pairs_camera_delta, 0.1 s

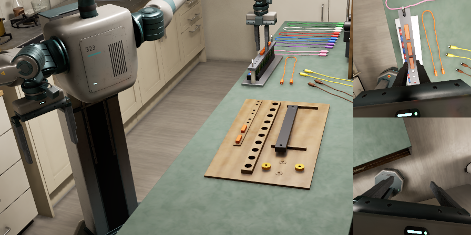R -348 86 1408, 11 88 47, -78 37 -50, 128. L 394 -319 2317, 11 88 46, 90 10 -42, 29. Base. Camera 960, -11 -88 -47

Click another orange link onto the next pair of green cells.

R: position x=+0 y=+0 z=+0 | L: position x=-8 y=-26 z=-28 rotation rx=+0.0 ry=+0.0 rz=+0.1 | base forward=+0 left=+0 turn_left=+0.0
